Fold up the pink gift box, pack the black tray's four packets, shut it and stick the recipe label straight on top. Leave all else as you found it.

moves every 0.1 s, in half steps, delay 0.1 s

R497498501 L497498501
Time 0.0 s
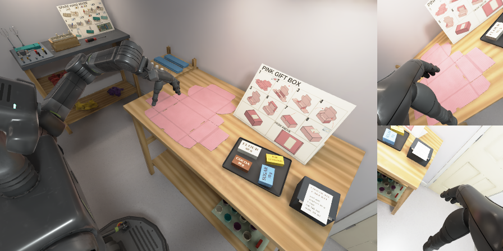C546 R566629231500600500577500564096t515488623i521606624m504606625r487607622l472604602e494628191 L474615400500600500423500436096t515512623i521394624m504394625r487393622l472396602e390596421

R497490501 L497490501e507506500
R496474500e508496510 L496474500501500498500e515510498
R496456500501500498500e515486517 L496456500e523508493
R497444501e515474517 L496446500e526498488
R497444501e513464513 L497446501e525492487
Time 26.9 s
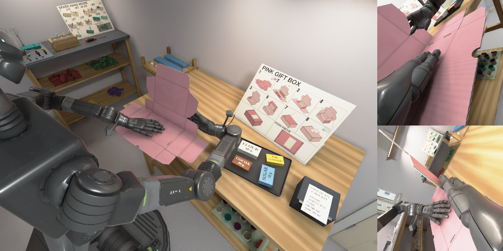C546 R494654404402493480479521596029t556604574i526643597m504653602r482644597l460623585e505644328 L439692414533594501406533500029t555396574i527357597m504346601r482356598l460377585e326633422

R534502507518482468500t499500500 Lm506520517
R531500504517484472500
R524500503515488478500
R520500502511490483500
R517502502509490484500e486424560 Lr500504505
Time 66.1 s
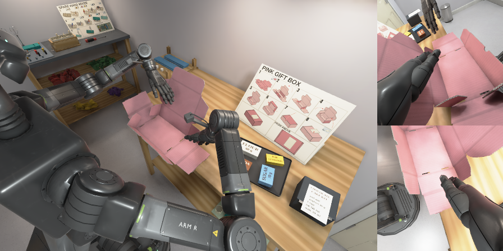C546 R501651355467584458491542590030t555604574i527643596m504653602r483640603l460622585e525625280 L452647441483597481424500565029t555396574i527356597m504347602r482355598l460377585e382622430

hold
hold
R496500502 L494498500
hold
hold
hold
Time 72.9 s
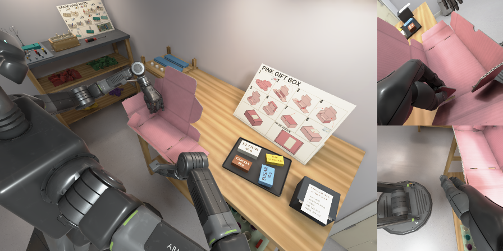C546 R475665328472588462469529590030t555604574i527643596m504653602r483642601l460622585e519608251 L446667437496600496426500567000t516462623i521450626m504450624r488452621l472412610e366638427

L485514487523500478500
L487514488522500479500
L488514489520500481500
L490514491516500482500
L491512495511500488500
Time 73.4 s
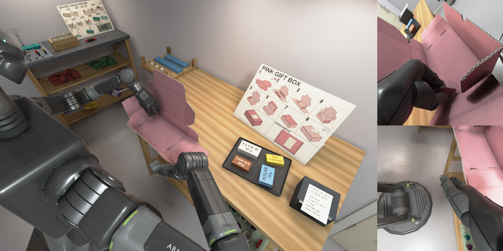C546 R475665328472588462469529590030t555604574i527643596m504653602r483642601l460622585e519608251 L444670435513598514426500567000t516462623i521450626m504450624r488452621l472412610e352643424

L496508499
L497508500
hold
hold
R499514534497508497500e504558534 L497512500t502470486m500504498r501504498
R499526567491518495500e507606566 L497516500
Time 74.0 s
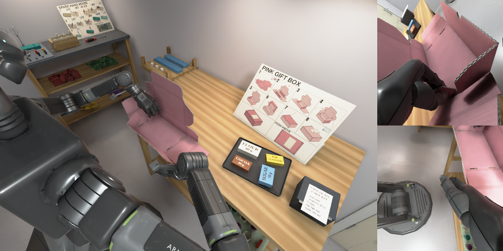C546 R475665328473588462469529590030t555604574i527643596m504653602r483642601l460622585e520611253 L444670434516597516426501567000t516462623i521450626m504450624r488452621l472412610e350643423

R505512586487528494500 L499518501
R509486585485534492500
R497472586487538494500
R479470592487536494500
R463474599490528496500
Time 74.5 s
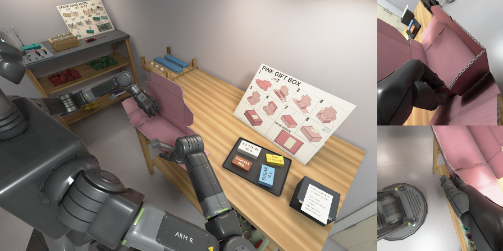C546 R474665348466585461495540591029t555604574i527643596m504652603r483642601l460622585e521633278 L444670434516597517426501567000t515462624i521450625m504450624r488452621l472412610e350643423

R452480600494516497500m501502498
R429494581497506500500 L497516500
R413504553r500499500
R436506526500500500500m500499501r500503496
R478502512i502500500
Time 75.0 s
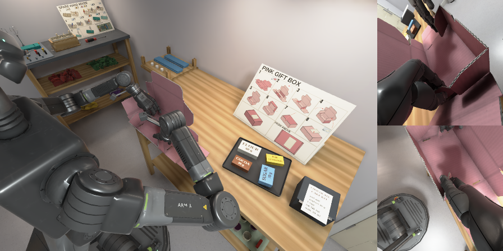C546 R459663367463584460506545589030t555604574i526643596m505654601r483640603l460622585e516642305 L444670434516597516426501567000t515462624i521450625m504450624r488452621l472412610e350643423

R535502524i502499501
R577502540
R604492535i500500501
R611478515 Lt502470485i497522488m501503499
R610468487i499500500
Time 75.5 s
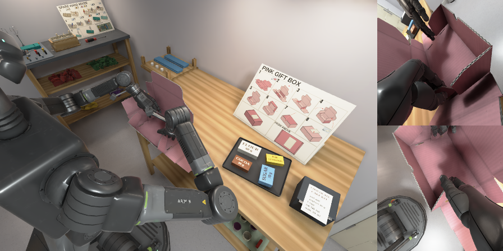C546 R473662374463584460506545589029t555604574i528644597m505653602r483642601l460622585e519637302 L444670435516597516426501567000t515462624i521450625m504450624r488452621l472412610e350643423

R608462471
R609462475
R610468492
R601484514
R586504530
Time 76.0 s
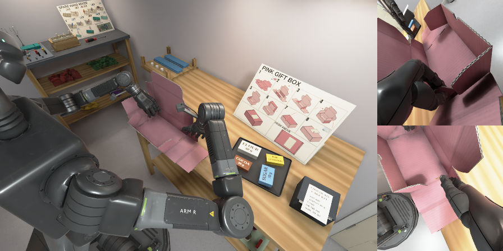C546 R500654370463584461506544590029t555604574i527643597m504653602r483642601l460622585e524629295 L444670434516597517426501567000t515462624i521450625m505450624r488452621l472412610e350643423

R553536546
R518560549
R468558520r500499500
R430540482r499503496
R401518461 Lt504469484i498519491m500506496r500503499
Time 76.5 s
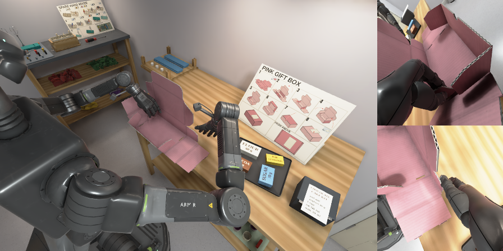C546 R506664377463584460505545589029t555604574i527643597m504653602r483640603l460622585e522633298 L444670435516597516426501567000t515462624i521450625m505450624r488452621l472412610e350643423

R389506464
R386500494
R392500529r500503496 Lr501505498
R415498569
R439498591i506501499
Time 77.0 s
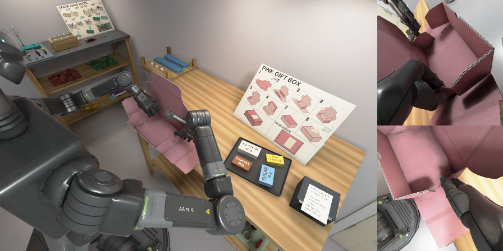C546 R481665375463585461507544589028t555604574i520641599m504653602r483642601l460622585e518639303 L444670434516597517426500567000t516462623i520449626m504451623r488454620l472412610e350643423

R468498571i506503497 Lt503470485i499522489m500504498
R487498535i504502498
Ri502501499m501502497
Rm501503497
hold
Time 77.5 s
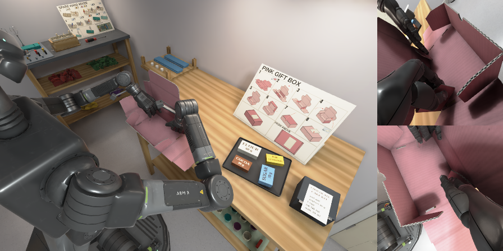C546 R475665386463584460506545589029t555604574i527643597m504652603r483642601l460622585e515640313 L444670435516597517426501567000t517461623i521448626m503452623r488456620l472412610e350643423

Lt501471485m501503499
Rm500502498
Rm500503497
Rm500501498
R504500501m500499501
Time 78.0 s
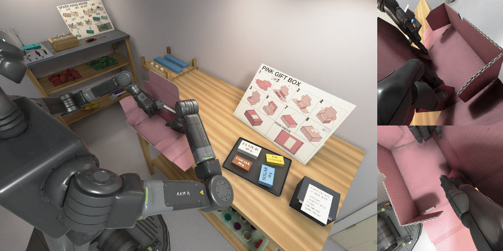C546 R475665386463584460506545589030t555604574i527643597m505653602r483642601l460622585e515640313 L444670435516597517426501567000t517461623i521448626m504452623r488456620l472412610e350643423

Rm500498502
Rm500504495
Rm499505492 Lt500471486i498524488m500503499
Rm499506491
Rm499505492
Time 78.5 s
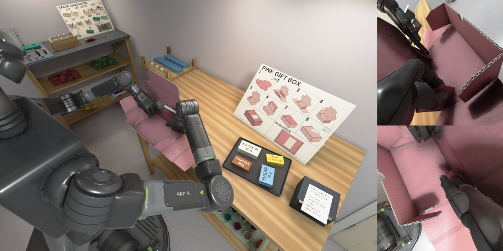C546 R475665386463584460506545589029t555604574i527643597m505651605r483642601l460622585e515640313 L444670435516597516426501567000t516461623i521448626m504452624r488456620l472412610e350643423

R500498500m499505492
R477496481m499504492
R443490459501502499500
R438468446
R462438449500502500500
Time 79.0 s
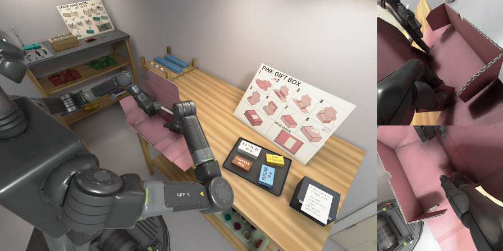C546 R468664381463584461507544590030t555604574i527643597m504655598r483642601l460622585e515641311 L444670435516597516426501567000t516461623i521448626m504452624r488456620l472412610e350643423

R497424456501498501500m501501500
R515430457506494500500 Lt499471486m501502499
R531458455511486499500m500500502
R539486452520476499500m500497504
R544506448524472500500m500497505
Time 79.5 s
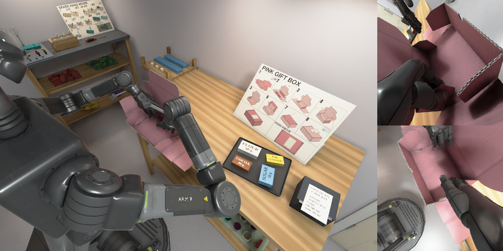C546 R470650370466587465502538592031t555604574i527643597m504656598r483642601l460622585e520636301 L444670435516597516426501567000t516461623i521448626m505452624r488456620l472412610e350643423

R544512448525470499500m500498503
R543512447525470499500
R543514447525470499500
R540526442527476497500
R531542436530480497500
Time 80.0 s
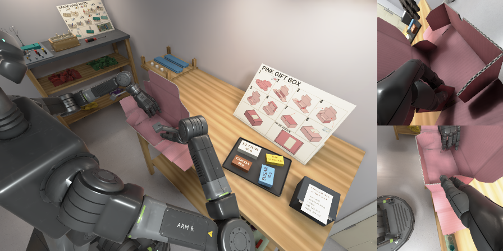C546 R481654357474594478477517596030t555604574i527643597m504654602r483642601l460622585e521630272 L444670435516597517426501567000t516462623i521448626m505452624r488456620l472412610e350643423

R521556433531484496500e485382356
R513562433531488496500e489332384
R508564437532490494500 Lt498471486i498524488m500501499
R502564445534492493500
R499564453533496487500
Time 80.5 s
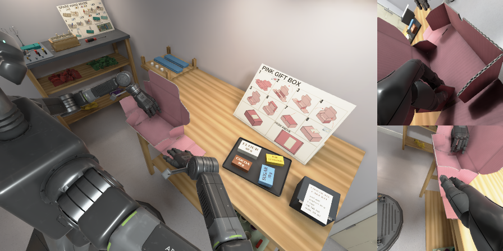C546 R485669341480598501466492594030t555604574i527643597m504654602r483642601l460622586e518594248 L444670435516597517425501567000t516462623i521448626m505452624r488456620l472412610e350644423

R493560466533500482500
R485556478533502479500e503496508
R479552484532502477500e510514509
R481556485530502476500e507542501
R487566491530500476500
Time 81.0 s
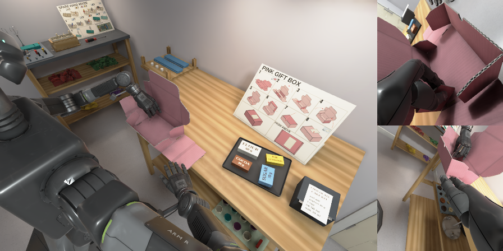C546 R482683335495596528463472589030t555604574i527643597m504654602r483642601l460622586e519592249 L444670435516597517425501567000t516462623i521448626m505451624r488456620l472412610e350644423

R493578499529500477500
R500592508526498480500
R509590519522498482500
R523556537r500499500
R536514549r500503496
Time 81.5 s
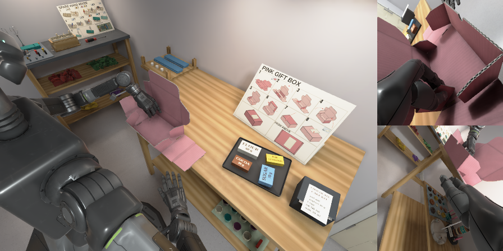C546 R483703337511586549456460581030t555604574i527643597m504654602r483642601l460622586e510619242 L444670435516597517425501567000t516462623i521448626m505451624r488456620l472412610e350644423

R545492555500500500500
R539484546
R524466530
R509450511
R500440500 Lt497471486i498525487m500501500
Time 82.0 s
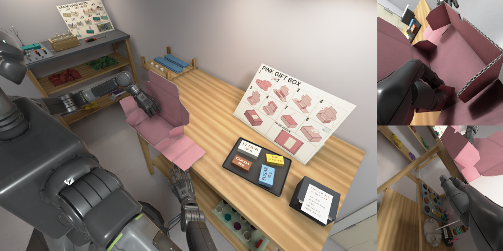C546 R491699347512586549456460580030t555604574i527643597m504654602r483642601l460622586e513618245 L444670435516597517425501567000t516462623i521448626m505451624r488456620l472412610e350644423

R500442503l500501499
R506448514500496506500
R512454522502492510500
R517454523501492514500
R505450518498492517500
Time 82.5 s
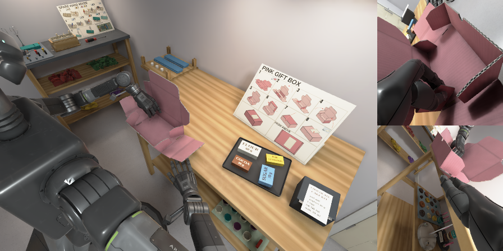C546 R493687349507586550455458579029t555604574i527643597m505652604r483642601l460623585e517608247 L444670435516597517425501567000t515462623i520448626m505451624r488456620l472412610e350644423

R495446514497492519500m499502497
R489444515495492520500
R488446516495492520500m499504496
R484448521494492519500m499503497
R481454523492492517500m500503497
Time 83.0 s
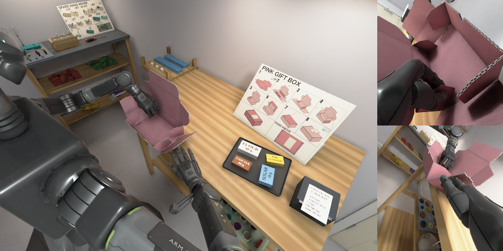C546 R491674353490588547456454577029t555604574i527643597m504653603r483642601l460623585e518602248 L444670435516597517425501567000t515462623i520448626m505451624r488456620l472412610e350644423

R480456528492490517500m500503496
R481458526492492515500
R488472519495494509500
Rm500501498
hold
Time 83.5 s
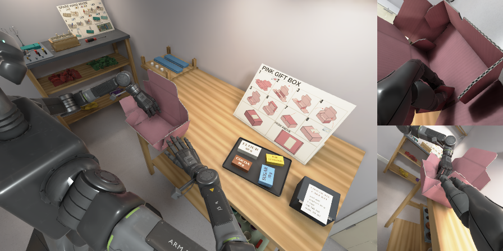C546 R487665357477588542456453576030t555604574i527643597m504655600r483642601l460623585e519604250 L444670435516597517425501567000t515462624i520449626m505452624r488456620l472412610e350644423

Rm500501499r500499500
Rm500501500r499503496
R505500494496504499500
R520500481494506497500m500501499 Lt497470485m499500500
R527490476494512497500m500501498
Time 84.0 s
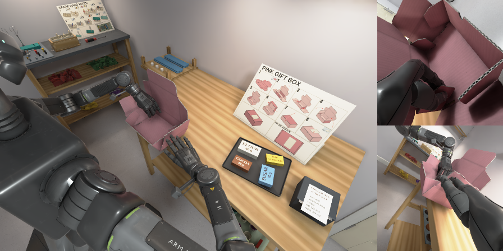C546 R487664356478588541457453577029t555604574i527643597m504653603r483642602l460623585e519602249 L444670435516597517425501567000t515462623i520449626m505451624r488456620l472412610e350644423

R526474483496518499500r500503496
R521456498500526500500
R517444511504530501500
R509450514504526501500m501504494
R502472510m500504495
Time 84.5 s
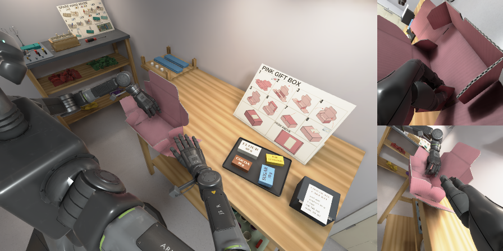C546 R493655355486588545472453584029t555604574i527643597m504651605r483642601l460623585e515592244 L444670434516597517425501567000t515462623i520448626m504451624r488456620l472412610e350644423

Rm500503496
Rm500502498
R500500503m500502497
hold
Rm500501499
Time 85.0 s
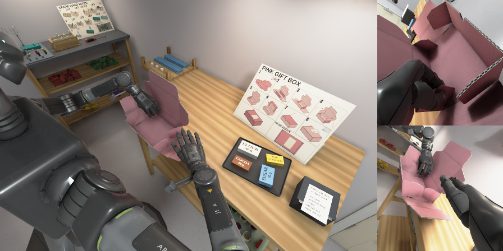C546 R494653355487588546475453585030t555604574i527643597m504654602r483642601l460623585e515591244 L444670434516597517425501567000t515462623i520448626m504451624r488456620l472412610e350644423

R499500504m500499501 Lt497471486i498525487
R499502504
hold
hold
hold
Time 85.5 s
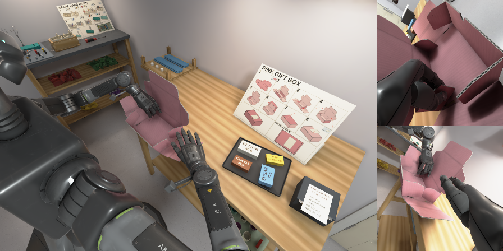C546 R494654355487588546475453585030t555604574i527643597m504653602r483642601l460623585e515591244 L444670434516597517425501567000t515462623i521449626m504451624r488456620l472412610e350644423

R500498503
R503496506500502500500
R505494510503504500500
R508490512504504498500
R511486515507506498500
R515484519507508498500
R519480523508510497500
